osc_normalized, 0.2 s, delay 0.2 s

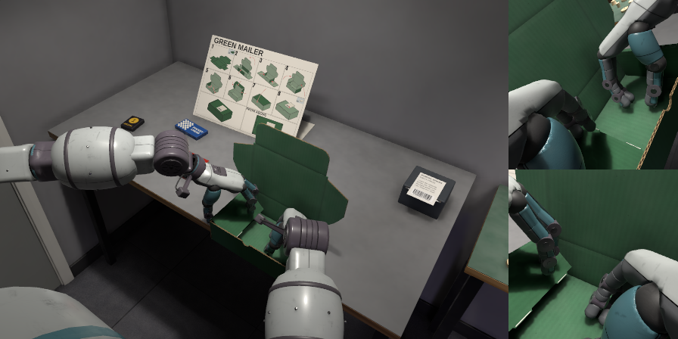R 665 -8 30, -9 41 -91, 99 17 -2, 27, tips 22 34 153, 30 81 154, 6 82 155. L 654 126 71, 5 -4 -100, -80 59 -6, 90, tips 22 -3 153, 30 -113 155, 7 -115 154. Base. Camera 51 -365 900, 62 43 -66, 58 -82 2

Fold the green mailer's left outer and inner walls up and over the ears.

[0.000, 0.000, 0.000, 0.000, 0.000, 0.000, 0.50, 0.000, 0.000, 0.000, 0.000, 0.000, 0.000, 0.001, -0.008, -0.001, 0.023, 0.010, -0.020, 0.017, 0.027, 0.014, -0.45, 0.000, -0.021, 0.000, -0.004, 0.011, 0.002, 0.000, 0.000, 0.000, 0.000, 0.000, 0.000]
